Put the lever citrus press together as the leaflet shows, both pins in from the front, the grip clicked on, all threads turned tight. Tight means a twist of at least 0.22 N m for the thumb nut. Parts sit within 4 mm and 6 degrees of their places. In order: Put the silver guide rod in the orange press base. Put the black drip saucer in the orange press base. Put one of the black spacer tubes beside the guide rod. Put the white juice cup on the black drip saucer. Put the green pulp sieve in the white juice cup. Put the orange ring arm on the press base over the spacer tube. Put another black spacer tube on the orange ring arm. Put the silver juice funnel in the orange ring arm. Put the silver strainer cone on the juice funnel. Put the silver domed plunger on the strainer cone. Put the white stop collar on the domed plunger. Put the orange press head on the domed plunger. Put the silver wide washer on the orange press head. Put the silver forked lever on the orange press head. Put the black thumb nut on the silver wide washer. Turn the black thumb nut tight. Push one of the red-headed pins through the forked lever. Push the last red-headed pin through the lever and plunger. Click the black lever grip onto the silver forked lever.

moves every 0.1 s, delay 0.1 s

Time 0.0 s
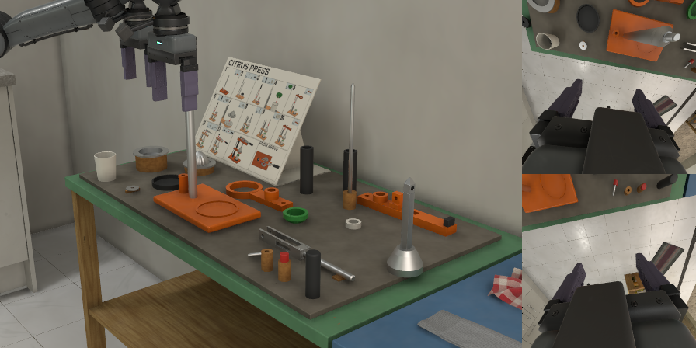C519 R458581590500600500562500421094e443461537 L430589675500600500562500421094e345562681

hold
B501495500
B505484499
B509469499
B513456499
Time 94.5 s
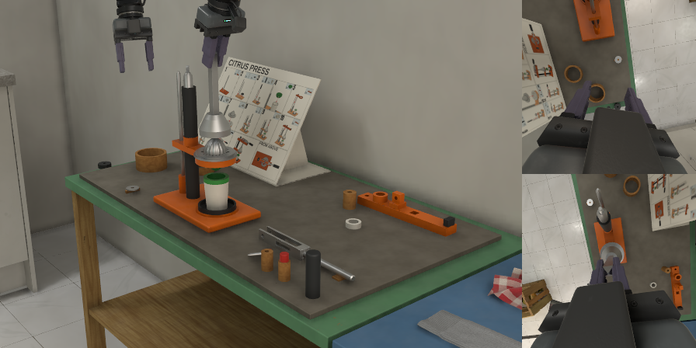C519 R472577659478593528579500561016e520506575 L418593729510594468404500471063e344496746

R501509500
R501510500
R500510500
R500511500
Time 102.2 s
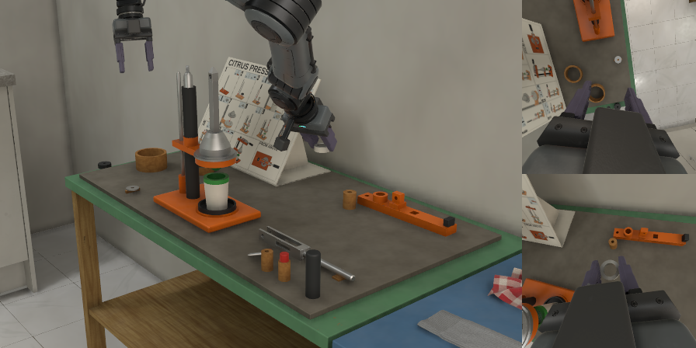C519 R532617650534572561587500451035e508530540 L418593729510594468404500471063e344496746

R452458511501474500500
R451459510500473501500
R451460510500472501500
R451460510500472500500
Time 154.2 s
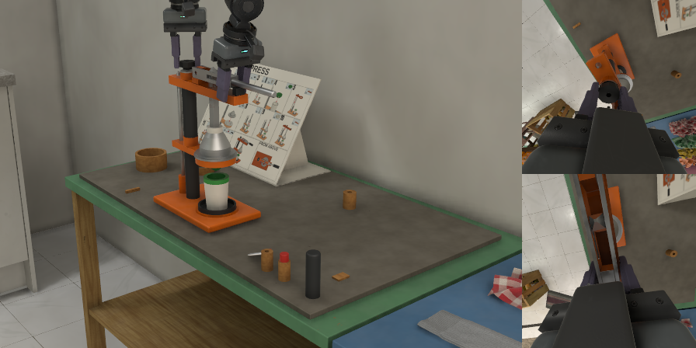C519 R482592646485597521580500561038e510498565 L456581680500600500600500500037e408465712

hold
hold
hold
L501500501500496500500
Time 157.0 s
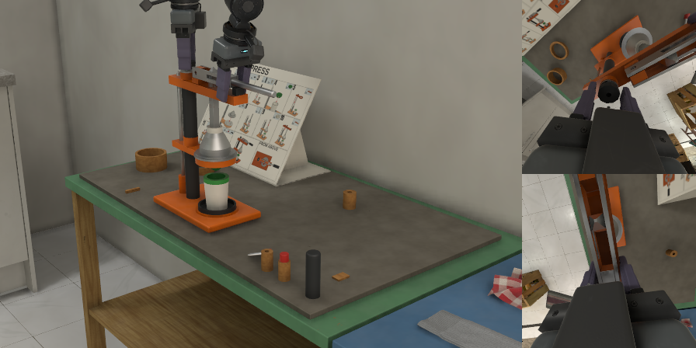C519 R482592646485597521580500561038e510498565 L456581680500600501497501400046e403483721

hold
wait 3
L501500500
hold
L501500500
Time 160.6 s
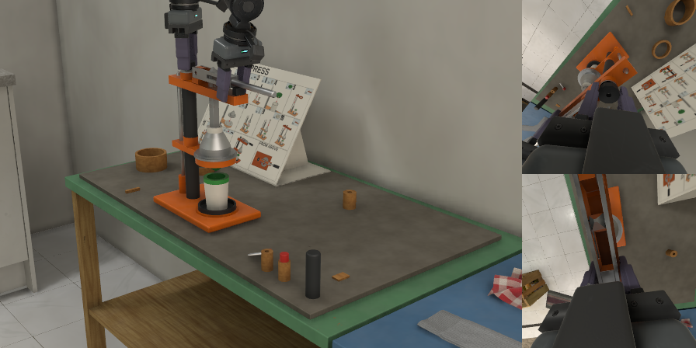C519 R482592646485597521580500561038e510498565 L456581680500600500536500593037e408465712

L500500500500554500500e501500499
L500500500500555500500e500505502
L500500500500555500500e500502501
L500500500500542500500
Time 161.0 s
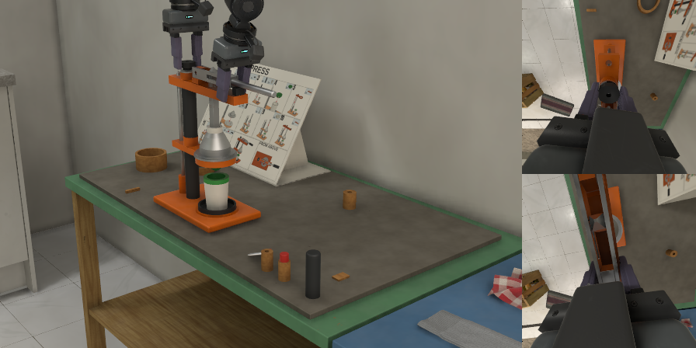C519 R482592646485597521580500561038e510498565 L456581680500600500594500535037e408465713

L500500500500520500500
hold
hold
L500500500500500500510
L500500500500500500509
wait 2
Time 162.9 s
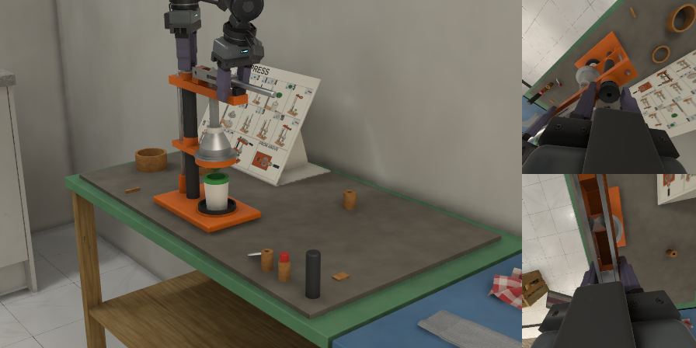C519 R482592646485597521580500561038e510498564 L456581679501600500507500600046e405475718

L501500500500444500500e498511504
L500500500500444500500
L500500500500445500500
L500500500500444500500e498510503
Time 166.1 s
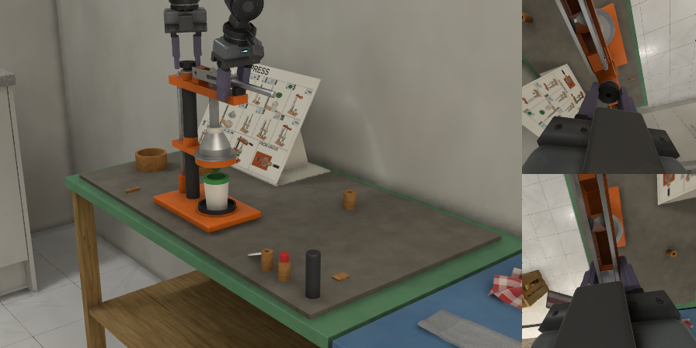C519 R482592646485597521580500561038e510498565 L456581680501600501400501497037e406472717

L501500500500555501500e505485490
L501500500500555500500
L501500500500555500500e503493494
L501500500500555500500e502498497
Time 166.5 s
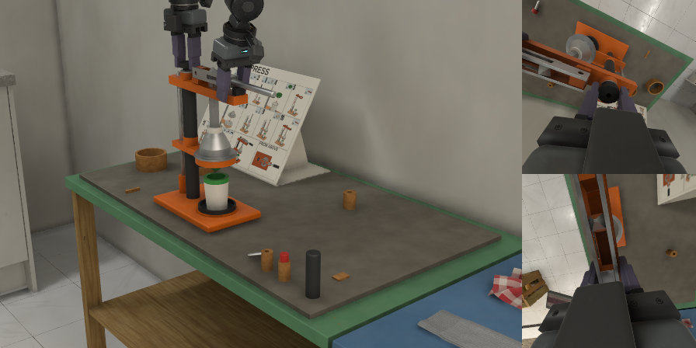C519 R482592646485597521580500561038e510498564 L456581680501600500431500573037e407466713

L501500500500555500500e501501499
L501500500500555500500e501500499
L501500500501555500500e501503500
L501500500501555500500
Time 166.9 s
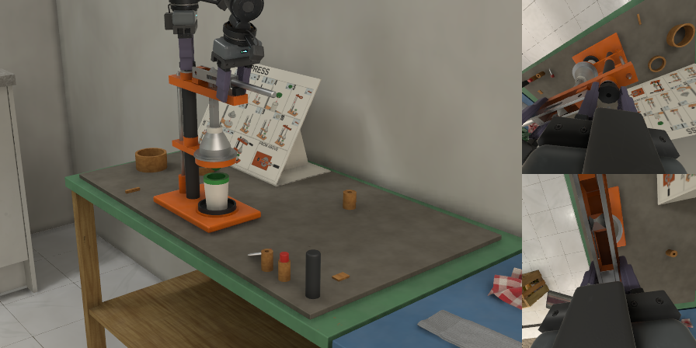C519 R482592646485597521580500561038e510498564 L456582680500600500509500600037e407465713

L501500500500555500500e501501499
L501500500500555500500
L501500500500555500500e501501500
L501500500500551500500
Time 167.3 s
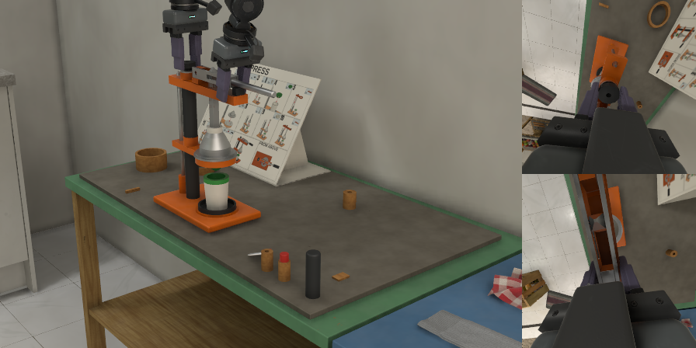C519 R482592646485597521580500561038e510498565 L456582680500600500586500550037e408465712

L501500500500531500500
L501500500500511500500
hold
hold
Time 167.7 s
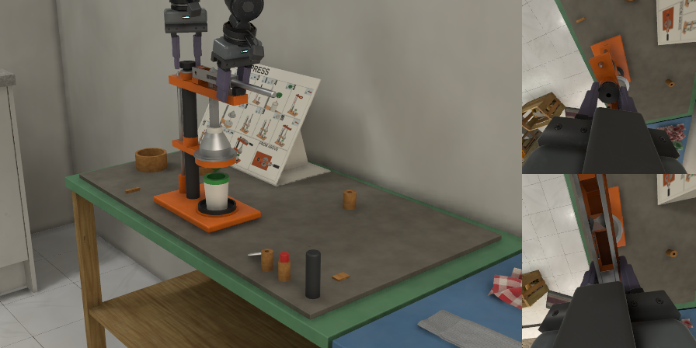C519 R482592646485597521580500561038e510498564 L456582680500600500599500514037e408464712

L501500500501499500510
L501500500500499500509
hold
hold
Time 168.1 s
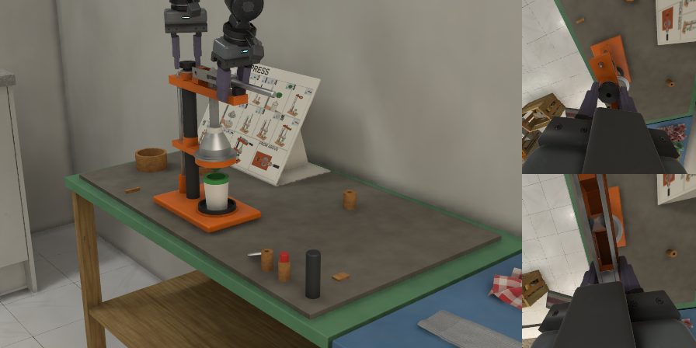C519 R482592646485597521580500561038e510498565 L456582680500600500599500514037e408464711

hold
hold
L499500500500496500500
L500500500500476500500
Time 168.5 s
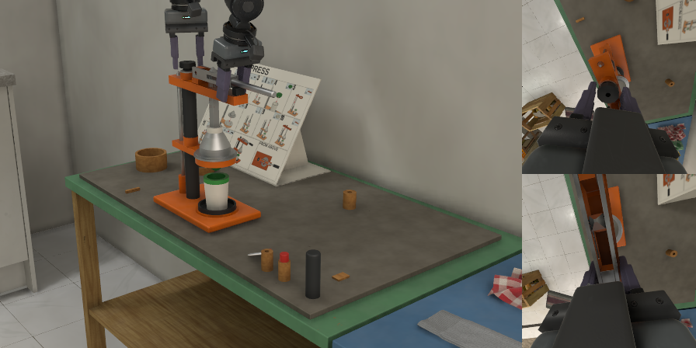C519 R482592646485597521580500561038e510498565 L456582680500600500599500514046e408464711

L500500500500455500500
L500500500501446500500
L501500500501445500500
L501500500500444500500
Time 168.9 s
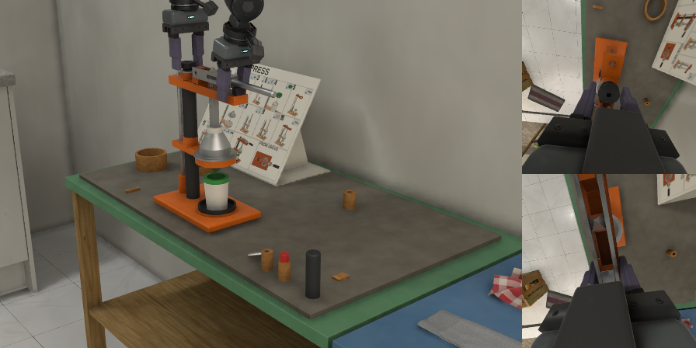C519 R482592646485597521580500561038e510498565 L456582680500600500575500566046e407469715

L501500500500444499500
L500500500500445499500e496511506
L500500500500445500500
L501499501500444500500
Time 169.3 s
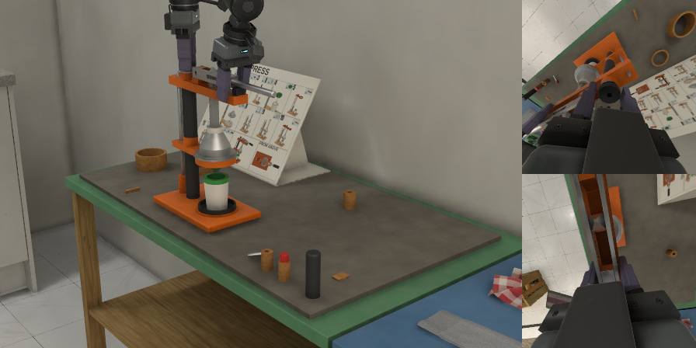C519 R482592646485597521580500561038e510498565 L456582679501600500500500600046e405475718

L501500500500444500500
L500500500500444500500
L500500500500444500500e499510502
L501500501500445500500
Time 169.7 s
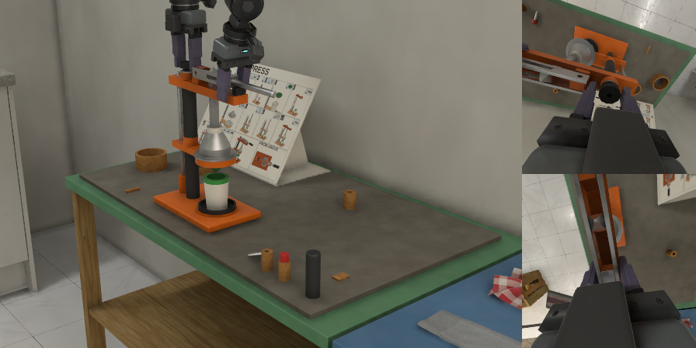C519 R482592646485597521580500561038e510498565 L456582679500600500424500565046e404482721

L501500500500445500500e501499499
L500500500500444500500
L501499500501444500500e501500500
L500501500500445500500e501498499
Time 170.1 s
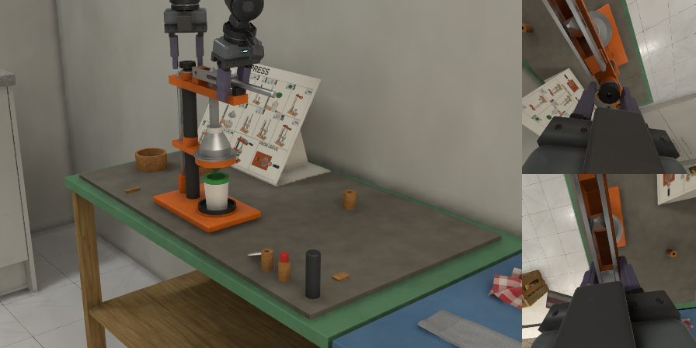C519 R482592646485597521580500561038e510498565 L456581680500600500401500485046e403483721

L500500500500445500500e500499500
L499500501500444500500e500499500
L501499501500444500500
L501500500500444500500e501500499
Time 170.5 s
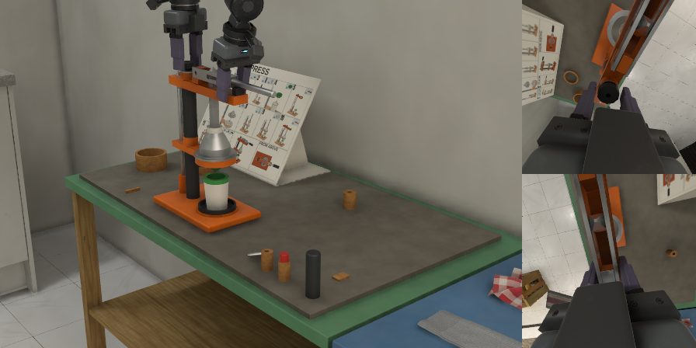C519 R482592646485597521580500560038e510498565 L456582680500600501446501416046e404483721

L500501500500448500500e500496500
L500499500500469500500
L500500500500489500500
hold
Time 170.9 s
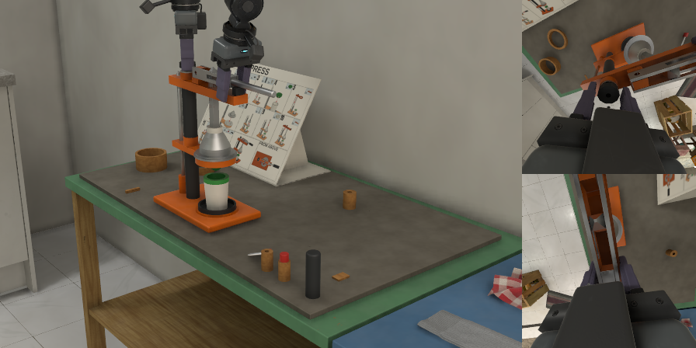C519 R482592646485597521580500561038e510498565 L456582680499600500513501401046e404483721

hold
L501499501500501500460
L501499501500500500460
L500500500500500500460
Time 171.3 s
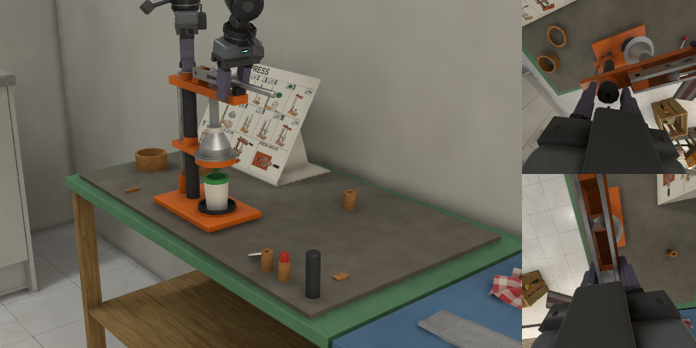C519 R482592646485597521580500561038e510498565 L456582680499600500514501401046e404483721

hold
L500500500500500500460
L501500500500500500490
L501500500500504500490
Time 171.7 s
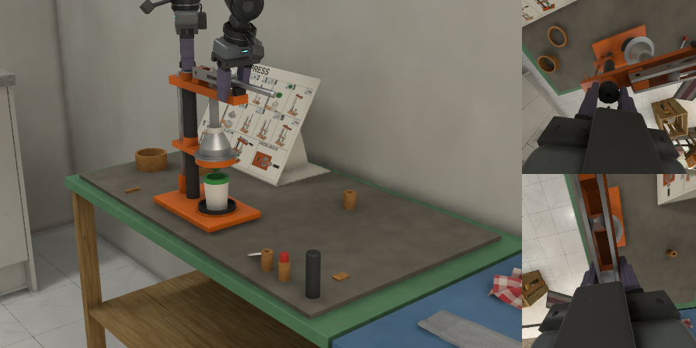C519 R482592646485597521580500561038e510498565 L456582680499600501515501401037e404483721

L501500500500524500490
L501500500500544500500e502490497
L501500500500553500500
L501500500500554500500e503486495
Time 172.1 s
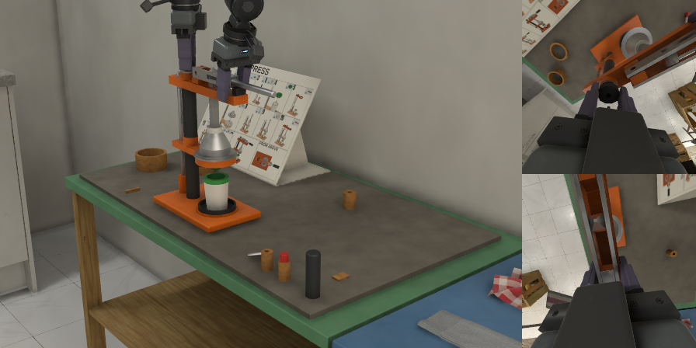C519 R482592646485597521580500561038e510498564 L456582680500600501469501405037e404480720

L501500500500555500500
L501500500500555500500
L501500500500555500500e504487493
L501500500500555500500
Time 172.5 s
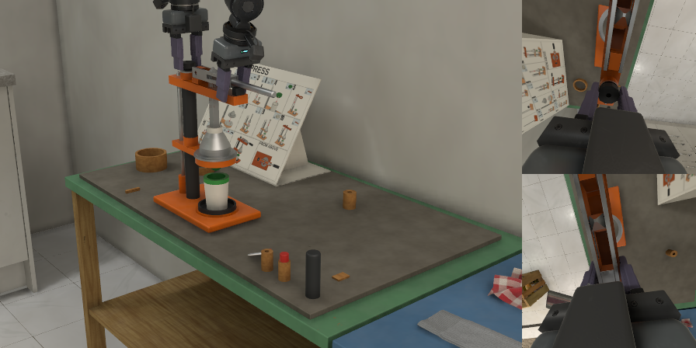C519 R482592646485597521580500561038e510498565 L456582680500600501413501450037e405475718

L501500500500555501500e504485492
L501500500500555501500
L501500500500555500500e505486490
L501500500500554500500
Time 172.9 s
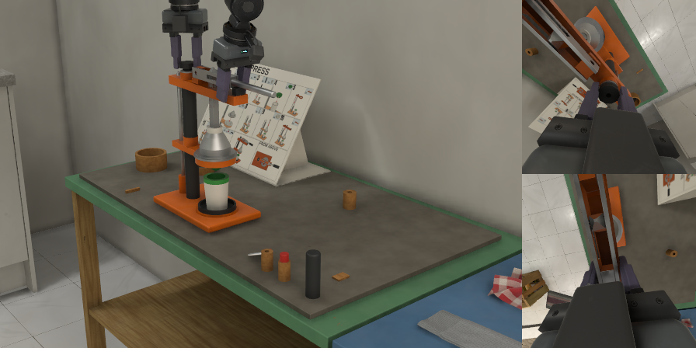C519 R482592646485597521580500560038e510498564 L456582680501600500409500542037e407467714

L501500500500555501500e502497497
L501500500500555501500
L501500500500555500500e501500499
L501500500500555500500
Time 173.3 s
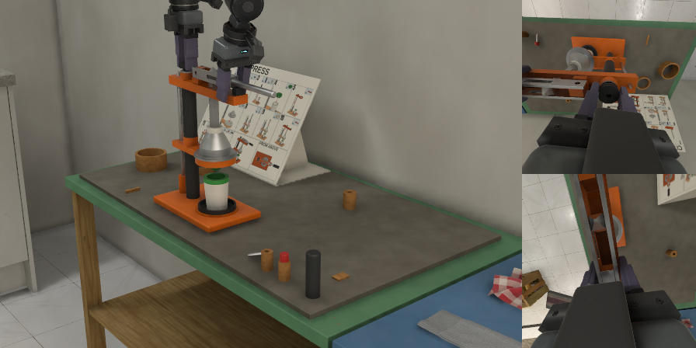C519 R482592646485597521580500560038e510498564 L456582680500600500461500592037e408466713

L501500500500555500500e501500499
L501500500500555500500
L501500500500555500500e501502500
L501500499500555500500e500503501
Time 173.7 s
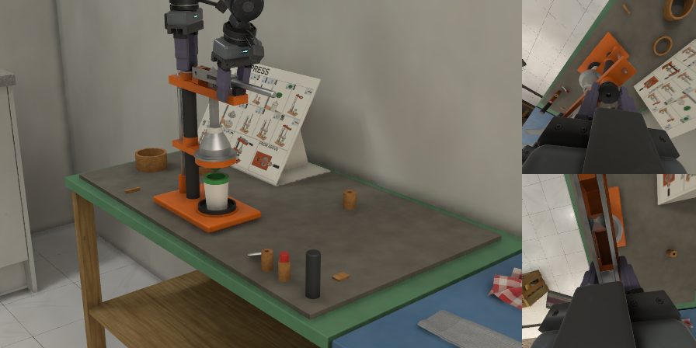C519 R482592646485597521580500561038e510498564 L456582680500600500543500590037e408465712

L501500499500555500500e500502501
L501500499500551500500
L501500499500531500500
L501500499500511500500
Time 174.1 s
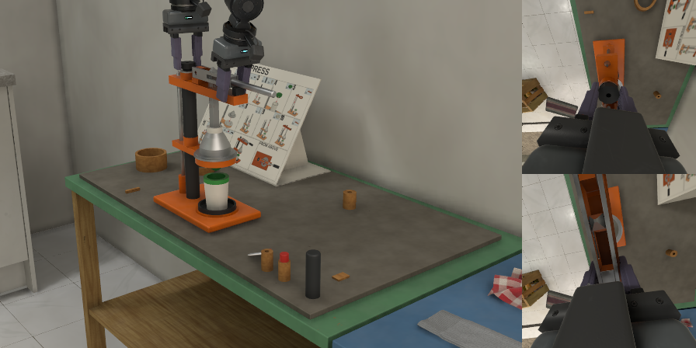C519 R482592646485597521580500561038e510498565 L456582680500600500595500531037e408465712

hold
hold
L501500499500500500510
L501500499500500500509
L501500499500499500500
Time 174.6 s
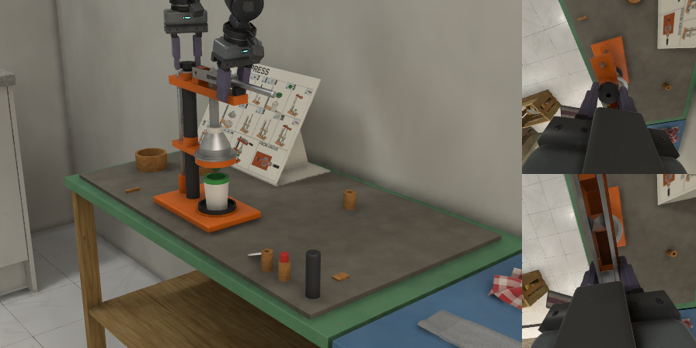C519 R482592646485597521580500561038e510498565 L456582680500600500598500521037e408464712

hold
hold
hold
L500500501500496500500
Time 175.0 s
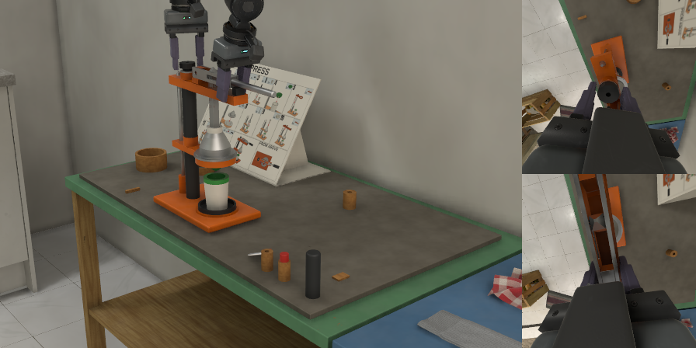C519 R482592646485597521580500561038e510498565 L456582680500600500598500521046e408464711

L500500500500476500500
L500500500500455500500
L500500501500446500500
L500500501500445500500
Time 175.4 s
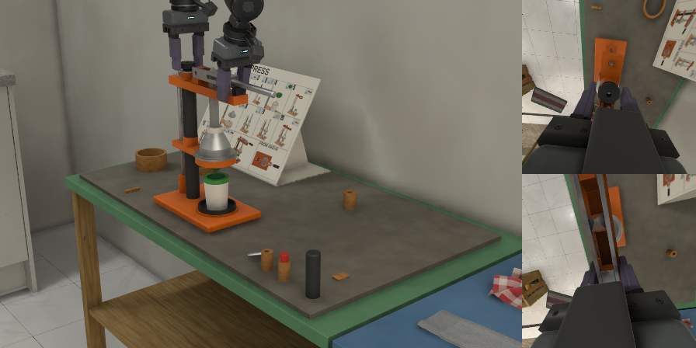C519 R482592646485597521580500561038e510498565 L456582680500600500578500563046e407467714

L500500500500444500500e497511506
L501500500501444500500
L501500500501444500500
L501500500500444499500
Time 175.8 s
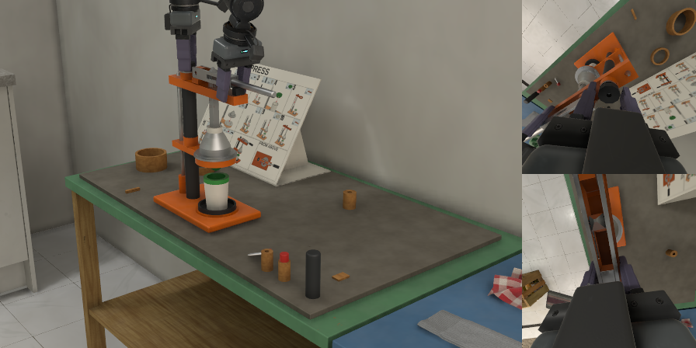C519 R482592646485597521580500561038e510498564 L456582680500600500504500600046e406473717

L500500500500444499500
L500500500500445500500
L501500500500445500500e499509502
L501500500500444500500
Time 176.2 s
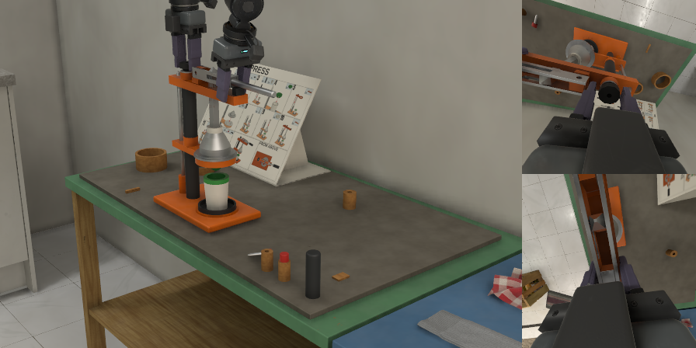C519 R482592646485597521580500561038e510498565 L456582679501600500427500568046e404480720

L500499500500444500500
L500500501500445500500e501502499
L500500501500445500500
L501500500500444500500e502498498
